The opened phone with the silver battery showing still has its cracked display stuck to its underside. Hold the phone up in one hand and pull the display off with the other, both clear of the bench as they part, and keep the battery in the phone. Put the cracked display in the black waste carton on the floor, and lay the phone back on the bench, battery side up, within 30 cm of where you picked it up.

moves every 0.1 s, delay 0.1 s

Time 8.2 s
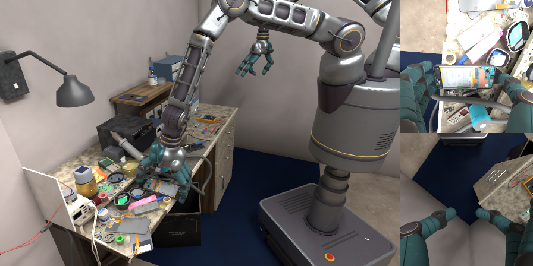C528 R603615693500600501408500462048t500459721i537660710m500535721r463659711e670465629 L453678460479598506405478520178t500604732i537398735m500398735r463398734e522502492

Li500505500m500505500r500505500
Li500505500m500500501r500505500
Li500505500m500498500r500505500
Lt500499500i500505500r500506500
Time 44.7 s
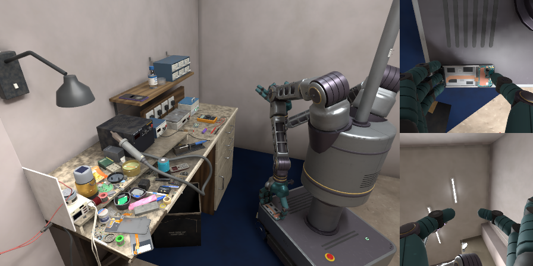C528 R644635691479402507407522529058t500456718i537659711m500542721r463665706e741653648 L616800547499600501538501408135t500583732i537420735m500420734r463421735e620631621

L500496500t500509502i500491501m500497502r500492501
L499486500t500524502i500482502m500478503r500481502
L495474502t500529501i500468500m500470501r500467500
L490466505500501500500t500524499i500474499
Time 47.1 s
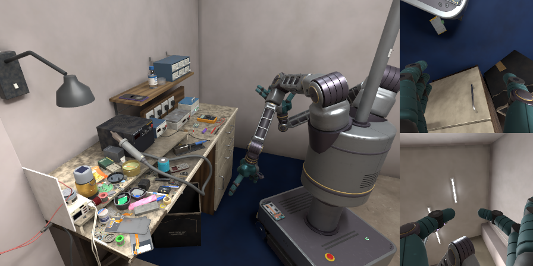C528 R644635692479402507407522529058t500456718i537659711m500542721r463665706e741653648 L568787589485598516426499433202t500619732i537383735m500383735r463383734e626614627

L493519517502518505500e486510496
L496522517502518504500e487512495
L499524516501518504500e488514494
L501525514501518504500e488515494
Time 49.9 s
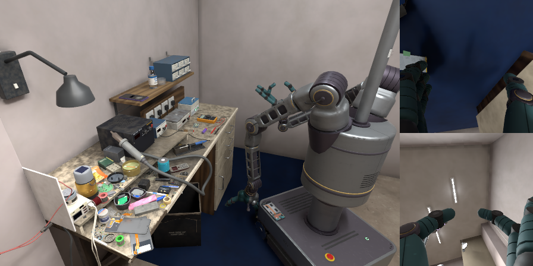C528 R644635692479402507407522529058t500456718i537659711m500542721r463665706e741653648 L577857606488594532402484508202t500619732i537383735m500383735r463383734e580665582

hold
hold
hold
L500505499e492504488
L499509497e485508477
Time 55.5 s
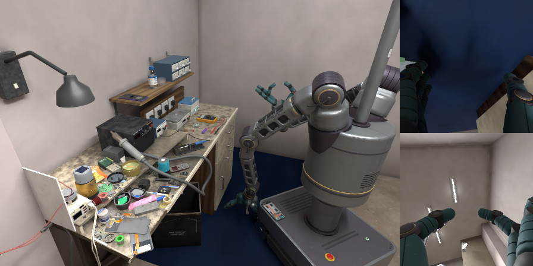C528 R644636692479402507407522529058t500456718i537659711m500542721r463665706e741653648 L576863604488594532401485508202t500619732i537383735m500383735r463383734e567673558

L487466502t500489500i500511500m500512500r500512500e485460536
L484457503t500490499i500511500m500511500r500512500e482452537
L483451504t500492499i500510499m500511499r500511500e478448530
L482447503499499500500t500493499i500510499m500511499r500512500e474446521
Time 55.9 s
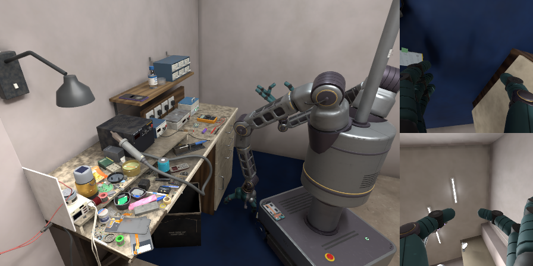C528 R644636692479402506407522529058t500456718i537659711m500542721r463665706e741653648 L571847605488594533402485508185t500609733i537395735m500395735r463396735e559657570

L484447502499498499500t500494500i500510500m500511500r500511500e474446514
L486447499499494498500t500493500i500512500m500512500r500512500e475447509
L488448495499489497500t500492500i500512500m500513500r500512500e476448504
L493453492499484497500t500492500i500511500m500512500r500512500e479455499
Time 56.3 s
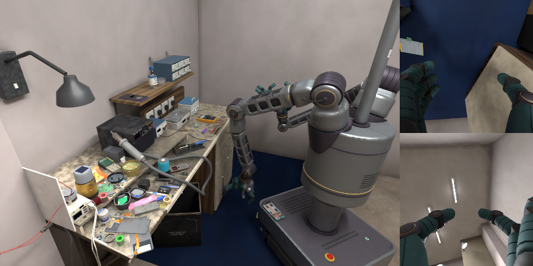C528 R644636692479402506407522529058t500456718i537659711m500542721r463665706e741653648 L565825605487594531401485504164t500601732i537408735m500409735r463410735e548635577

L497460489499482496500t500491499i500511500m500505500r500510500e482463496
L499467487499481496500t500491499i500505500m500506500r500505500
L499470487500481496500t500490499i500505500r500503500
L500470486499481495500t500490500
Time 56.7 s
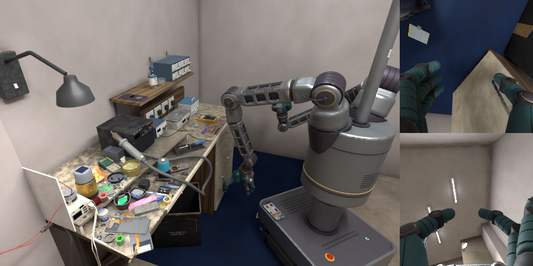C528 R644636692479402506407522529058t500456718i537659711m500542721r463665706e741653648 L563808602485595528402490483145t500592732i537420735m500419734r463421735e541619576

L500470486499480495500t500500501m500501500r500502500e485472487
L500471487499480496500t500498501i500504500m500503500r500503500e486473487
L502473485499481496500t500497500i500501500m500501500r500501500e487476486
L505476485499481496500t500496500i500501500m500502500r500501500e489480487
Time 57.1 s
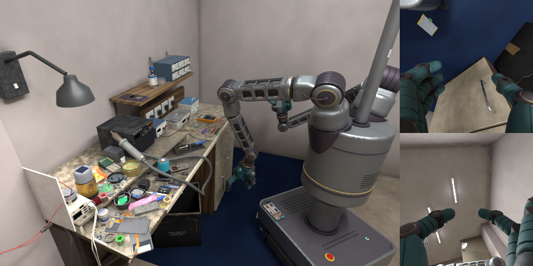C528 R644636692479402506407522529058t500456718i537659711m500542721r463665706e741653648 L563794595484596522412496453135t500586732i537423735m500423734r463424735e535608571

L508479484499481496500t500492500i500502500m500502500r500502500
L512484483499481496500t500499500i500499500m500500501r500499500
L514488481500481496500t500498500m500499500
L519493480500480496500e491504481
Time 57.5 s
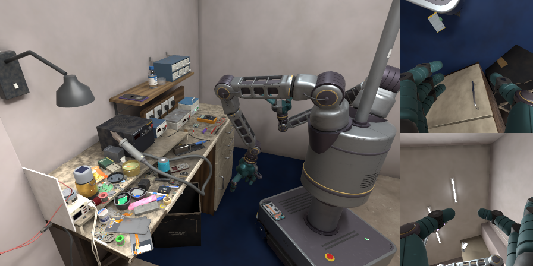C528 R644636692479402506407522529058t500456718i537659711m500542721r463665706e741653648 L566785589483597517428499431127t500580732i537425735m500425734r463425735e530601565

L522496479499480496500e492510480
L525498479499481495500e493512480
L526500479499481495500e493515478
L526501478499481496500
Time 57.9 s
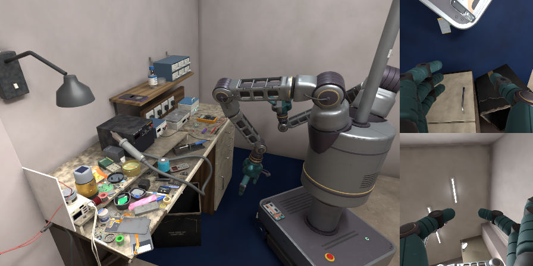C528 R644636692479402506407522529058t500456718i537659711m500542721r463665706e741653648 L575782580485598512450503413129t500580732i537423735m500423734r463424735e527604557

L526501478499481496500
L526501479500481496500e495521473
L526501478500481495500e495521469
L526501478500481495500e496521469
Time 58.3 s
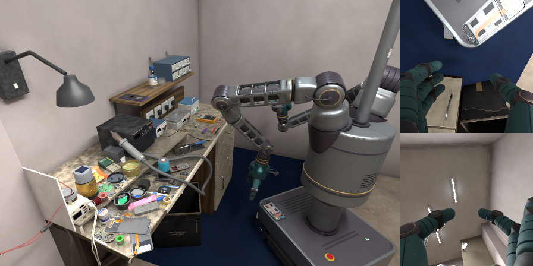C528 R644636692479402506407522529058t500456718i537659711m500542721r463665706e741653648 L584781572487599507473504404129t500580732i537423735m500423734r463424735e525612548

L526501478500481495500e497521469
L526501478499481495500e498522467
L526501478499481495500e500522466
L526501478500481496500e501523465
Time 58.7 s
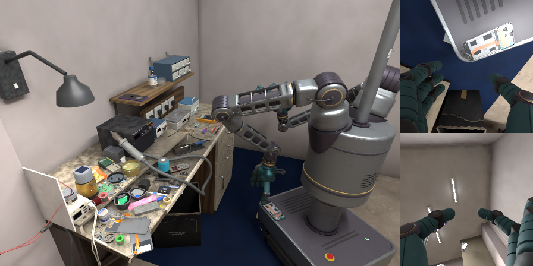C528 R644636691479402506407522529058t500456718i537659711m500542721r463665706e741653648 L597781562492600504505504400129t500580732i537423735m500423734r463424735e524621534

L525501479500482496500e503523463
L525504479500483496500e505524464
L522508481500485496500e507524467
L518517485500491497500e509525477
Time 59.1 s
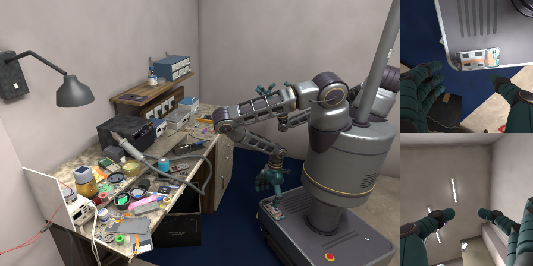C528 R644636691479402506407522529058t500456718i537659711m500542721r463665706e741653648 L608781553497600502532502405129t500580732i537423735m500423734r463424735e525631520

L513523490500496498500e510524487
L510524494e510521495
L508521495e509517498
R499501500 L503513497500500500500e505510499
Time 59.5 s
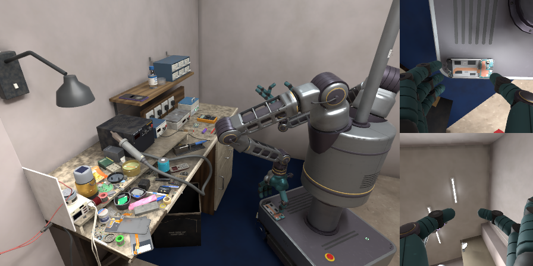C528 R644636691479402507407522529058t500456718i537659711m500542721r463665706e741653648 L614789548499600501540502408129t500580732i537423735m500423734r463424735e528641513

Le502504499
hold
hold
hold
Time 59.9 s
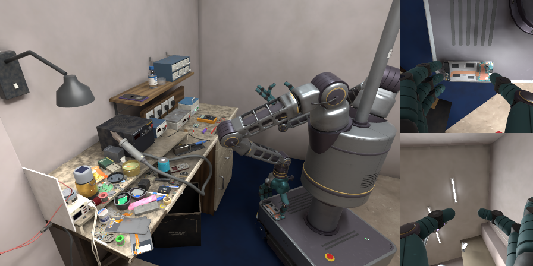C528 R644636691479402507407522529058t500456718i537659711m500542721r463665706e741653648 L615792548499600501540502408129t500580732i537423735m500423734r463424735e530643512

hold
hold
hold
L499501500
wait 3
L499511499
L499520497499500499500e506510500
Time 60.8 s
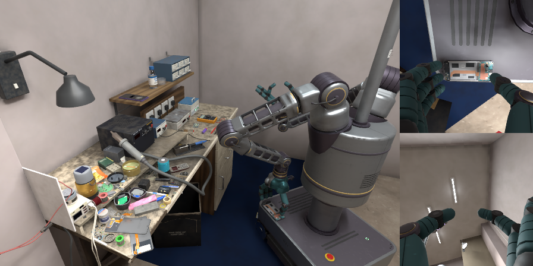C528 R644636691479402506407522529058t500456718i537659711m500542721r463665706e741653648 L615792548499600501540502408129t500580732i537423735m500423734r463424735e530643512

L500521497
L500514499
L499509501500501500500
L498507503500503500500
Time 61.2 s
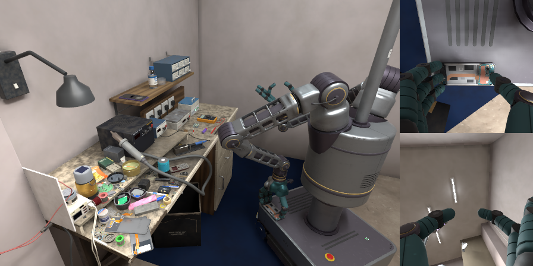C528 R644636691479402507407522529058t500456718i537659711m500542721r463665706e741653648 L615799547500600500540500408129t500580732i537423735m500423734r463424735e532647513

L499504505500505500500
L498503508500508500500
L497503509500509500500t500498500e499496518
L496503509500510500500
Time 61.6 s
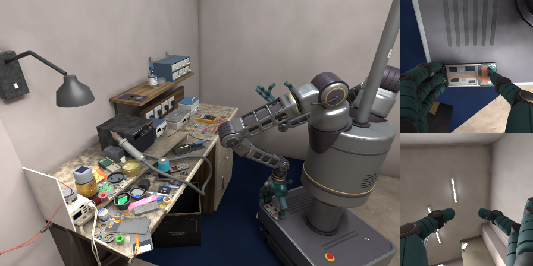C528 R644636691479402507407522529058t500456718i537659711m500542721r463665706e741653648 L615800548500600500536500407130t500581732i537423735m500423734r463424734e532646518

L495503509501510500500t500496500
L495502510501510500500t500495500
L495502510501510500500
L496502510501510500500t500494500e500495517
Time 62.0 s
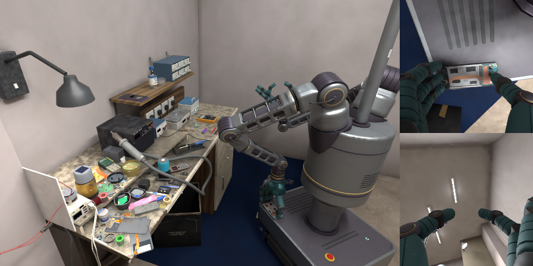C528 R644636691479402507407522529058t500456718i537659711m500542721r463665706e741653648 L614800551500600500521500402131t500582732i537423735m500423734r463423735e531643526

L496503509501510500500t500494500m500501501
L497503509501510500500t500494500
L497502509501510500500t500494500
L496502510501509500500t500493500
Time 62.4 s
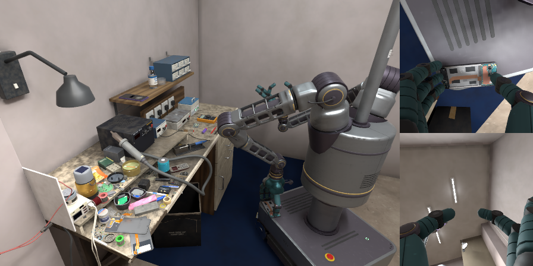C528 R644636691479402507407522529058t500456718i537659711m500542721r463665706e741653648 L613800555500600500508500400130t500581732i537423735m500423735r463423735e531641533

L495503510501509501500e502495518
L495503510500510501500m500502500e502494518
L495503510500510500500t500493501e503494518
L495503511501509500500
